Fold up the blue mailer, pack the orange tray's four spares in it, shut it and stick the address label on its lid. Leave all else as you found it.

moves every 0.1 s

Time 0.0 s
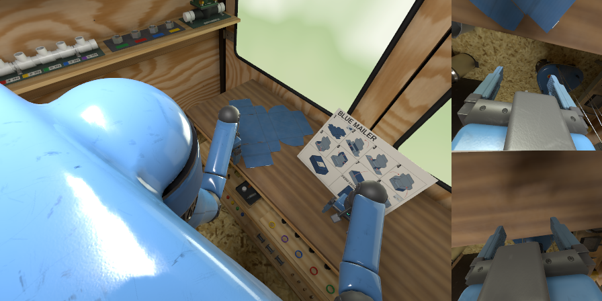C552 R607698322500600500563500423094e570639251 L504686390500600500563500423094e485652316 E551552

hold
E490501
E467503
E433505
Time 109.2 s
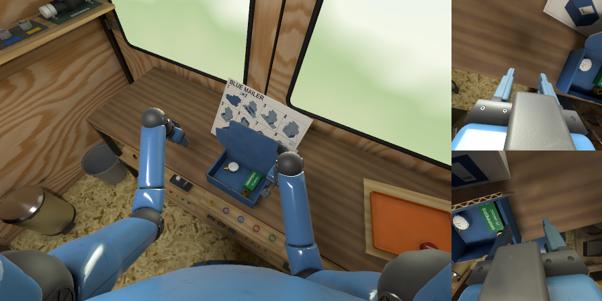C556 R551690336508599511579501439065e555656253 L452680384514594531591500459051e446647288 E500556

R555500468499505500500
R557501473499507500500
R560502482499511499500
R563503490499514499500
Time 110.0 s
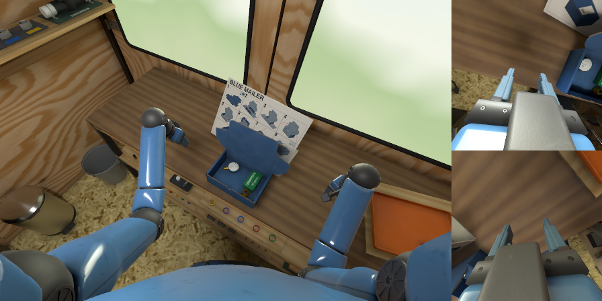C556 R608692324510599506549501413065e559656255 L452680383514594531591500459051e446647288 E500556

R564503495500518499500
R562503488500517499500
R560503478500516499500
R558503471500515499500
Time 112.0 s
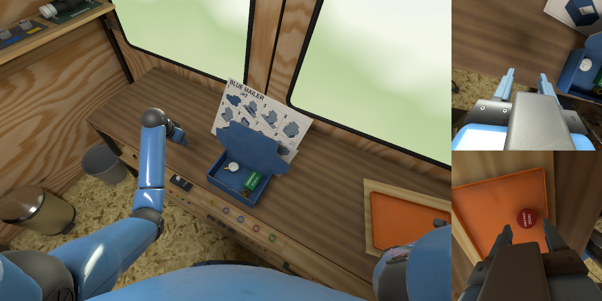C556 R690700285513599495463500407065e606640264 L452680384514594531591500459051e446647289 E500556

R501528500500523500500
R500527500500515500500
R499524499500507500500
R500518499
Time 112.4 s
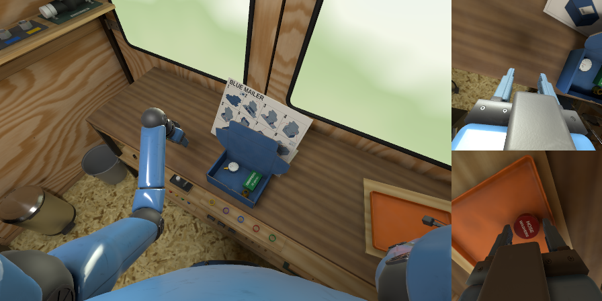C556 R690711284511599492445500416065e608638266 L452680384514594531591500459051e446647288 E500556

R500510499
hold
hold
hold
R500500500500500500475
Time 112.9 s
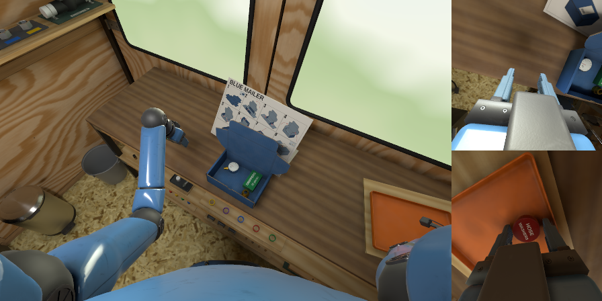C556 R690713284512599492446500416065e609637266 L452680384514594531591500459051e446647288 E500556

hold
R500499500
hold
hold
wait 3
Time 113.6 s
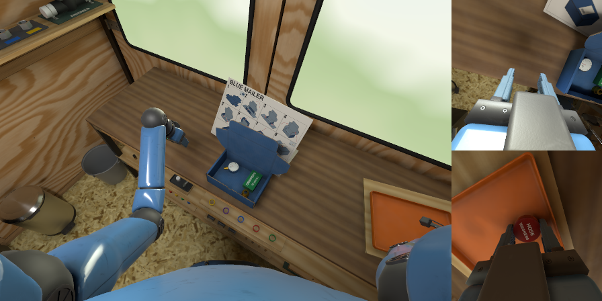C556 R690713284512599492446500416052e609637266 L452680384514594531591500459051e446647288 E500556

R497486502
R491462505500498500500
R478457513500492500500
R459472524500486501500
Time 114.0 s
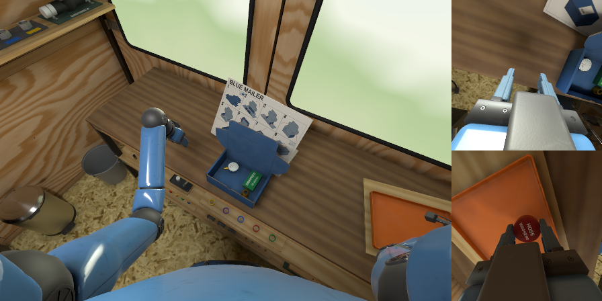C556 R687703286512599493448500415052e602642265 L452680384514594531591500459051e446647288 E500556

R447487532500482501500
R444494535500481501500
R444496535500481501500
R443496534500481501500
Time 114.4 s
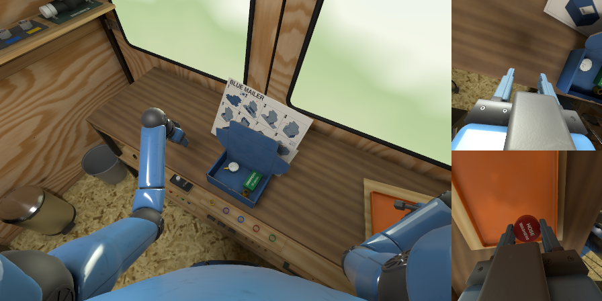C556 R665697300513599496472500404052e585650265 L452680384514594531591500459051e446647288 E500556

R443496534500481501500
R443495534500481502500
R442495534501480502500
R442496533501480501500
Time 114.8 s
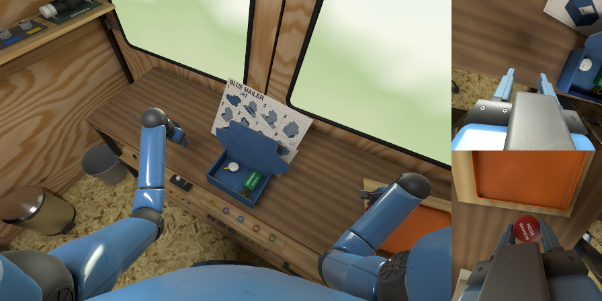C556 R640695314513599500500499400052e572654264 L452680384514594531591500459051e446647289 E500556

R440496527500479501500
R437495518500478501500
R435495510500477501500
R434495504500476501500
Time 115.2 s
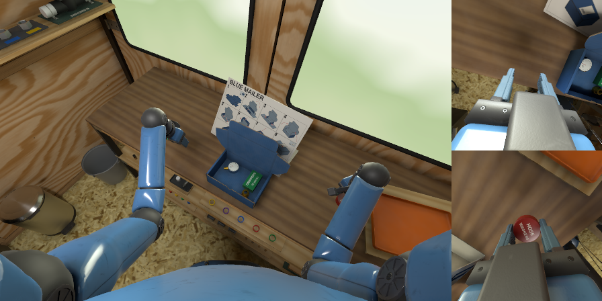C556 R610693324512599504536499407052e561656257 L452680383514594531591500459051e446647288 E500556

R434495502500476501500
R434495501500476501500
R434496504500478501500
R435497509500481501500
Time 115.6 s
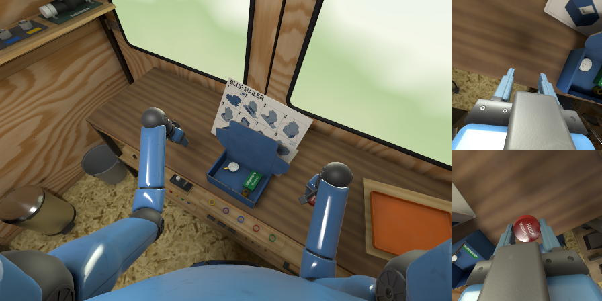C556 R585691325510599507563499422052e555657248 L452680384514594531591500459051e446647289 E500556

R436497516501485501500
R438498522501490501500
R439499527500494501500
R439499529500496501500
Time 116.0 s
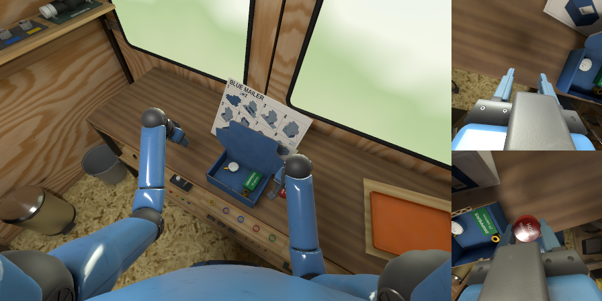C556 R558689333509599510577499436052e555656253 L452680384514594531591500459051e446647289 E500556

R440499529500496501500
R440498529501495501500
R440498529501495501500
R440498529501496500500
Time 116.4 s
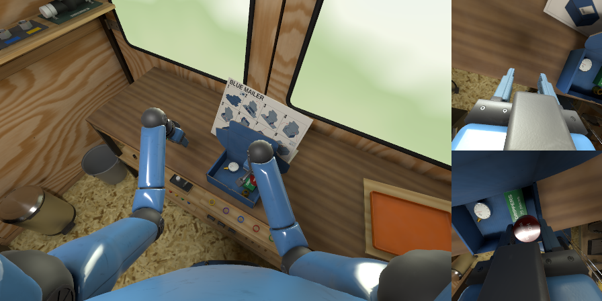C556 R528689346508599511581500441052e549654268 L452680384514594531591500459051e446647288 E500556

R445508526501496500500
R454526522
R469540515500498501500
R486547507
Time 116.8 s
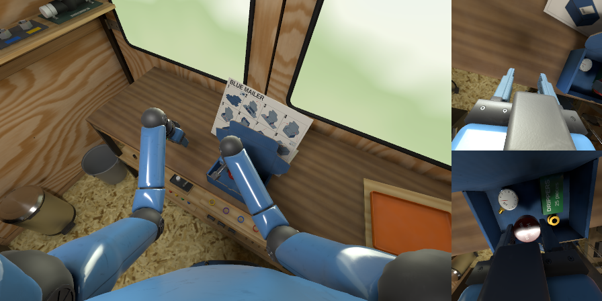C556 R510697355509599511583499444052e540650278 L452680384514594531591500459051e447647288 E500556

R496545501
R499536499
R500522499
R500509500
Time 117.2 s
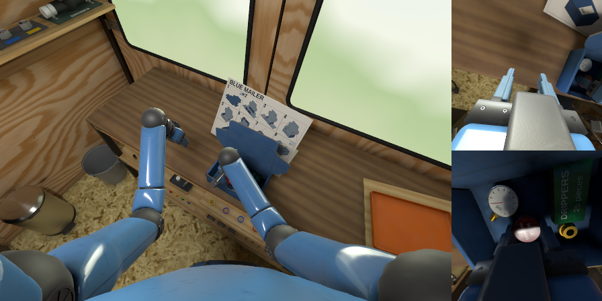C556 R508715356508599511584500445052e540650279 L452680384514594531591500459051e446647288 E500556

hold
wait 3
R500500499500500500516
hold
hold
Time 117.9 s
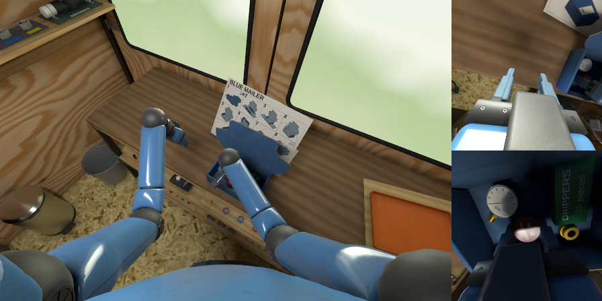C556 R508715356508599511584500445052e540650278 L452680384514594531591500459051e446647288 E500556

hold
hold
hold
R500495500 L502498499500503501500
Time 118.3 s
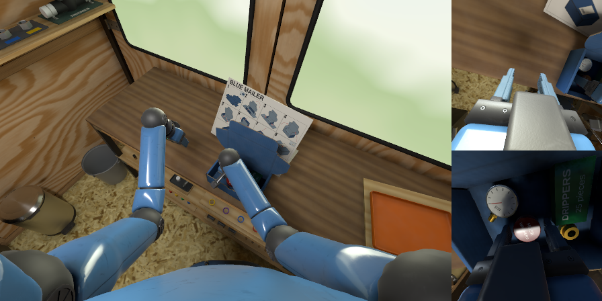C556 R508715356508599511584500445068e540650278 L452680384514594531591500459051e446647288 E500556

R500473501 L509491497502517502500
R501449500501498500500 L518483495505532504500
R505439496501492499500 L522480494506539505500
R512442491502483498500 L523480493506541505500
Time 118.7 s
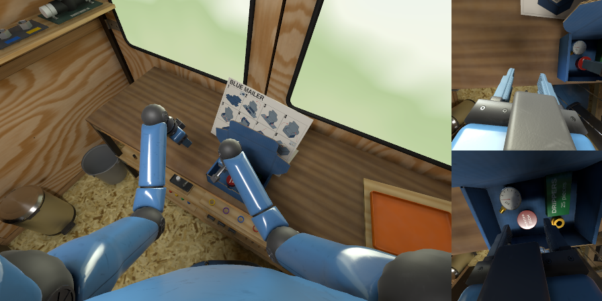C556 R509697355507599513586500450068e541651277 L459674382522593529567508426051e447647289 E500556

R522453486503470496500 L522480493506540505500
R530465481504460494500 L522480493506540505500
R533470479505456493500 L521480493505540505500
R533471479505454493500 L521480493506540505500
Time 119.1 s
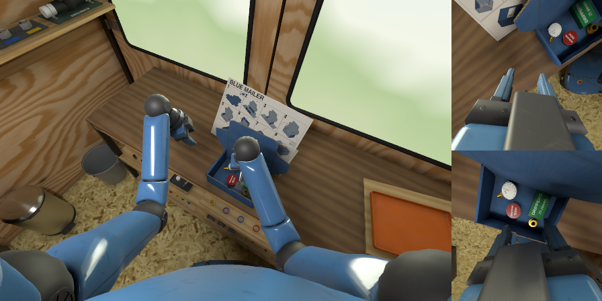C556 R520679348504597523600495502068e547654267 L468665379530593521511519402051e449644294 E500556

R532472479505454494500 L520481493507538505500
R532472478506454494500 L517483494508534504500
R532472478508454493500 L510490496505520502500
R530473478509456493500 L503497498
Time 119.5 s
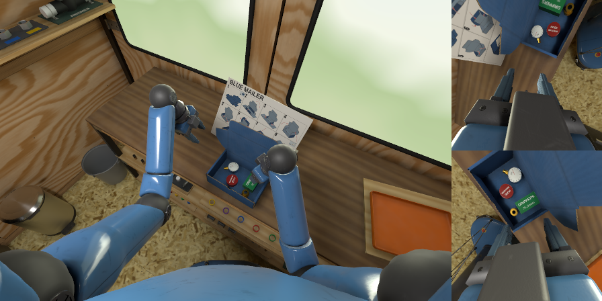C556 R534667339493594533575483564068e554656255 L475658376533593516465527410051e451642297 E500556

R527476480511461493500 L500500499500501500500
R522480483512468494500 L500500500
R512488490508481496500
hold
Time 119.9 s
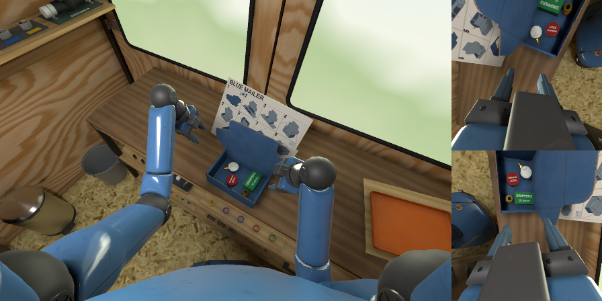C556 R543658332483589541537467587068e555656246 L475658376533593515464527411051e451642298 E500556

hold
hold
hold
hold
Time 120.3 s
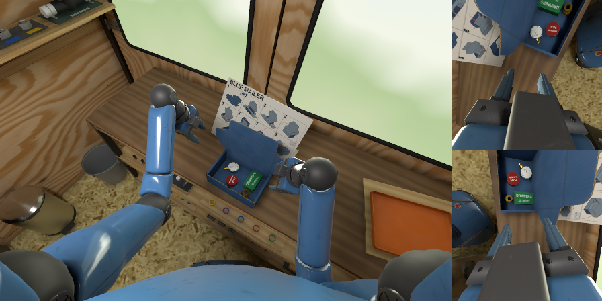C556 R543659332483590541536467587068e556656246 L476658376533593515464527411051e451642297 E500556

B498502497
B493509489
B485518478
B479527468
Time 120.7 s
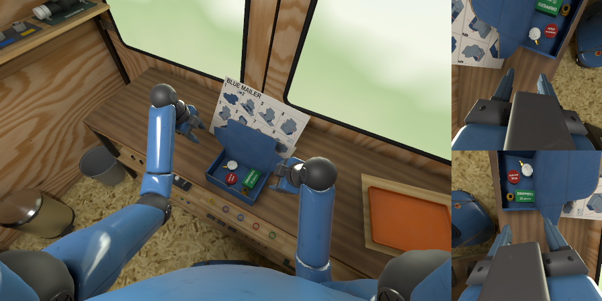C556 R543659332483590541536467587068e553656243 L475659376533593515464527411051e449642296 E500556

B475532462
B474534460
B474533461
B478529465
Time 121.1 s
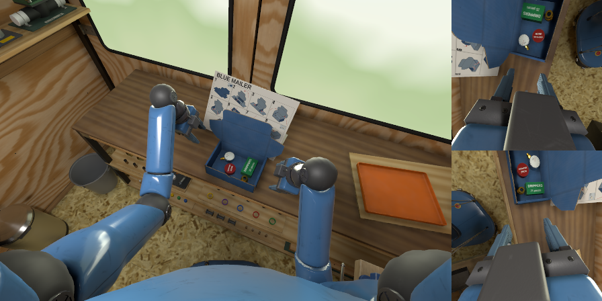C556 R544658333483590541536466587068e556657247 L476658377533593516464528411051e452642298 E500556

B484521473
B491512485
hold
hold
